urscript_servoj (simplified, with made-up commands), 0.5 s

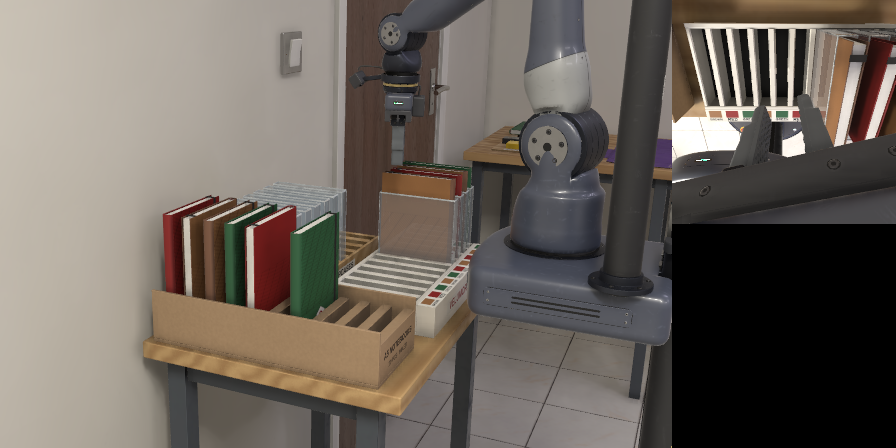R joints 15 13 110 0 57 -32, 369 -83 262, 1 -1 -100, 30 -95 1, 28. Torso joints 541. Base. Camera -142 1338 564, 39 -88 -28, -91 -41 2
servoj([0.2591, 0.2234, 1.9167, -0.0069, 0.9924, -0.5564])
rq_move(189)
set_torso([0.541])
set_base([0.000, 0.000, 0.0000])

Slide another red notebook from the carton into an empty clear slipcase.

servoj([-0.1414, 0.3203, 1.8184, 0.0024, 0.9972, -0.7179])
set_base([0.000, 0.000, 0.0003])
